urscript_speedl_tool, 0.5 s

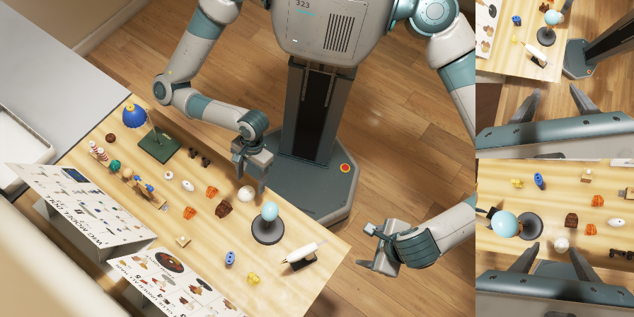R -2 1311 613, -4 97 -23, -76 12 64, 78. L 301 1171 355, -16 94 30, 35 -23 91, 76. Base. Camera 1423, -3 88 47, 100 3 0

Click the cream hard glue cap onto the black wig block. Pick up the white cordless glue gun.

speedl(in_tool([-0.013, 0.020, 0.073, -0.17, 0.03, 0.18]), a=5) # right
rq_move(99) # right
speedl(in_tool([0.075, -0.128, 0.180, -0.40, 0.36, 0.77]), a=5) # left
rq_move(103) # left
set_base([0.000, 0.000, 0.000])
